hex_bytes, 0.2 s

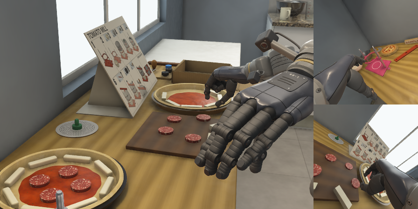R 175 376 1068, -32 91 27, -76 -42 50, 11, tips 15 28 124, 15 65 126, 7 44 74, -10 40 66, -21 39 59. L 102 237 430, -37 91 -17, 69 39 61, 96, tips 15 12 123, 21 -106 124, 4 -106 125, -13 -107 122, -28 -104 102. Base. Camera 1322, 1 35 94, 100 -2 0

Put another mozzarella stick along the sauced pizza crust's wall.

8DF79B7D58369DD7ADE0B800800800800800800800800800800800800800800800800800800800800800000800800800800800800800800800800800800800800800800800800
